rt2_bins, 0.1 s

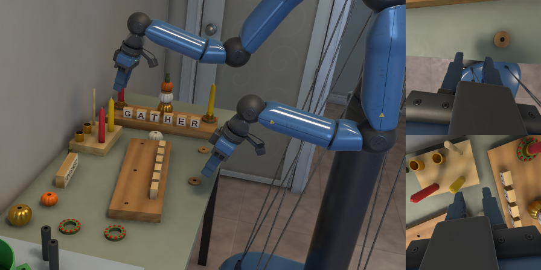R 625 -305 187, 23 -11 -97, -43 -90 0, 30. L 387 87 105, 35 -18 -92, -45 -89 0, 33. Base. Camera 685 1208 803, -21 -86 -46, -98 18 11

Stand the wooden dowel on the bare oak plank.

0 141 126 131 127 125 138 175 126 132 128 128 127 134 167 128 128 128
